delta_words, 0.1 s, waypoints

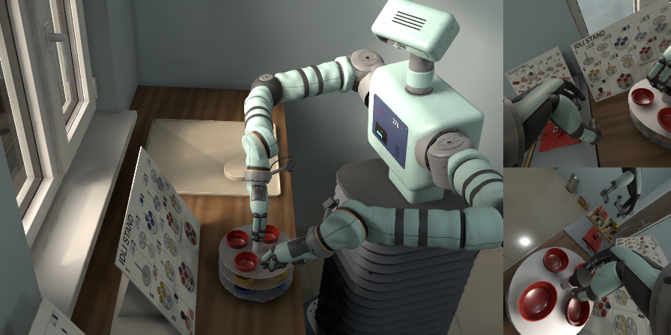R 62 897 1005, -1 100 2, -5 2 -100, 41, tips 12 12 105, 18 66 106, 3 66 105. L 102 837 826, -11 94 33, 96 2 27, 26, tips 13 -13 91, 13 -66 92, 6 -37 63. Base. Camera 1070, 3 58 81, 100 -5 0

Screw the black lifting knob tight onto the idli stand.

R near 1 ccw 29 open 1t500499500i500500500m500500500 L right 0 close 1t500500500i500500500m500500500 B500501500
